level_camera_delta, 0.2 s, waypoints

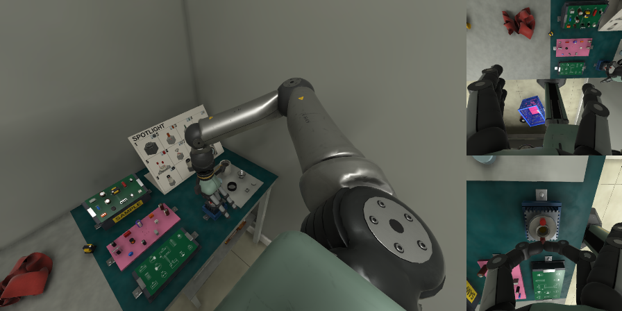R -89 595 407, 5 100 -4, 82 -6 -57, 0, tips 0 -11 129, 23 103 129, 0 6 131, -23 103 129. L -481 176 158, 0 100 0, 72 0 69, 126, tips 0 76 145, 23 -74 147, 0 -74 147, -23 -74 147. Base. Head -44 41. Camera 678, 0 65 76, 100 0 0

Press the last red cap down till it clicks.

R501513499501500501501t500503498i500497502m500495497r500497502 L500500500500500500500 B501501500
